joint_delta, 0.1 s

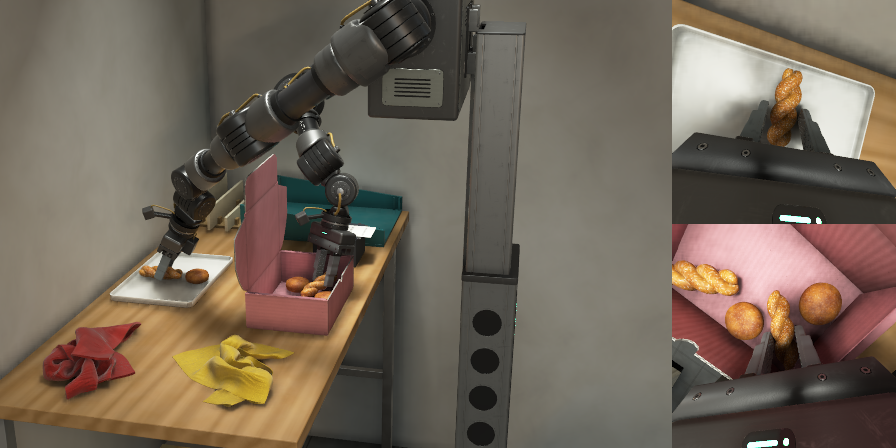R joints 55 -5 -126 99 -48 -51 -45, 256 35 40, 17 21 -96, 77 -64 0, 31. L joints 54 -5 -95 32 -29 -25 -66, 644 25 29, 45 -10 -89, 0 -99 11, 43. Torso joints 944. Base. Camera -165 1893 828, 19 -93 -33, -98 -20 0

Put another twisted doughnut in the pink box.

R485502490476535497463510 L496494498481508512492497
